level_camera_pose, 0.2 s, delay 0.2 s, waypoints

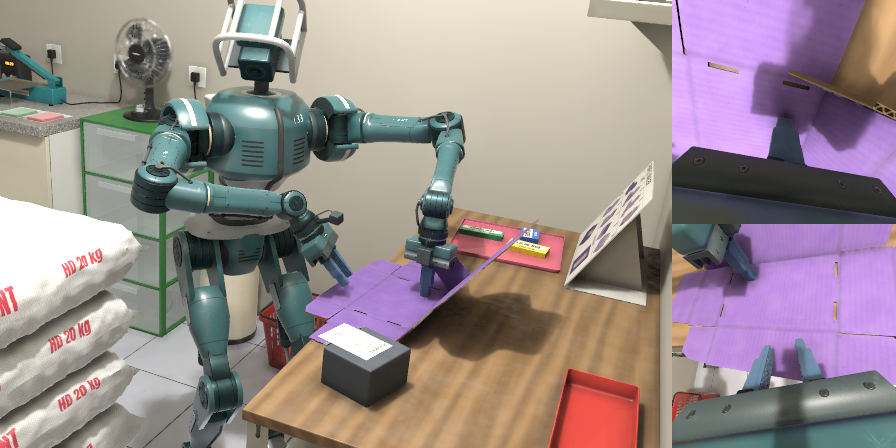R 77 686 1530, 66 75 -6, -20 10 -97, 32. L 267 714 1543, -1 100 -7, 87 -3 -49, 0. Base. Camera 1569, 3 34 94, 100 -8 0
R519671632566575494480510403032 L567678636499600493587497451000 B500500500

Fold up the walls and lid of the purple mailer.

R507673636557582495460522411001 L567682636498600493587498451000
